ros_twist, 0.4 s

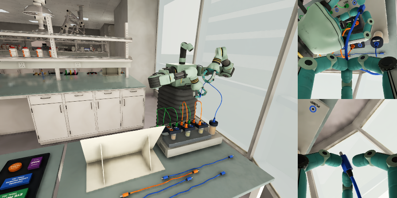R 388 -131 307, 7 55 -83, 10 82 56, 20, tips 0 -18 133, 16 9 133, -15 9 133. L 443 -156 432, -2 -43 -91, 3 90 -43, 0, tips 0 8 133, 6 -4 133, -6 -5 133. Base. Camera 1080 -1126 658, -77 54 -33, 56 83 4

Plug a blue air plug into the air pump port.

right_twist: {linear: {x: 0.000, y: 0.000, z: 0.000}, angular: {x: 0.00, y: 0.00, z: 0.00}}
right_gripper: {position: 0.000}
right_thumb: {thumb_x: 0.000, thumb_y: 0.013, thumb_z: -0.001}
right_index: {index_x: -0.008, index_y: -0.004, index_z: -0.001}
right_middle: {middle_x: 0.007, middle_y: -0.005, middle_z: -0.001}
left_twist: {linear: {x: 0.000, y: 0.000, z: 0.000}, angular: {x: 0.00, y: 0.00, z: 0.00}}
left_gripper: {position: 0.014}
left_thumb: {thumb_x: 0.000, thumb_y: 0.000, thumb_z: 0.000}
left_index: {index_x: 0.000, index_y: 0.000, index_z: 0.000}
left_middle: {middle_x: 0.000, middle_y: 0.000, middle_z: 0.000}
cmd_vel: {linear: {x: 0.000, y: 0.000}, angular: {z: 0.000}}
